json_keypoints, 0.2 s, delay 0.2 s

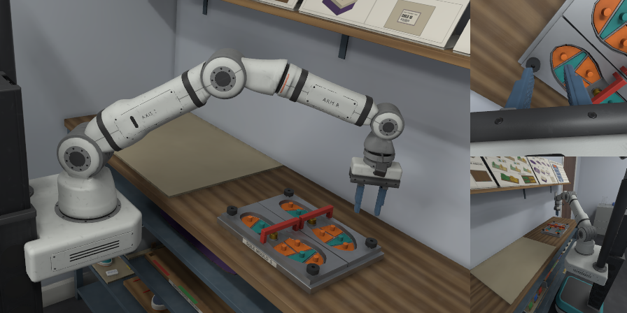R 558 -484 161, 1 0 -100, -72 69 0, 37. Base. Camera -404 -1141 763, 58 71 -41, 79 -60 9
{"arm": {"points": [557.7, -484.2, 280.5, 579.0, -503.6, 160.6, 537.9, -464.5, 160.4]}, "base": [0.0, 0.0, 0.000]}

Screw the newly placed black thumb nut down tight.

{"arm": {"points": [556.0, -484.5, 280.9, 577.1, -503.9, 161.0, 536.0, -464.8, 160.8]}, "base": [0.2, 0.0, 0.000]}
